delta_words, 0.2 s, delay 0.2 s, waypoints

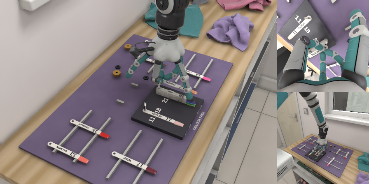R 74 638 762, -5 99 -11, 47 12 87, 11, tips 0 -13 133, 97 -31 141, 8 11 132, -9 12 131, -98 -31 141. Base. Camera 713, 0 67 74, 100 -1 0

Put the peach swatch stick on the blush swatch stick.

R left 32 down 2 near 59 tipaway 0 close 3t500503498i500500500m500499500r500497498l500500500 B500500500
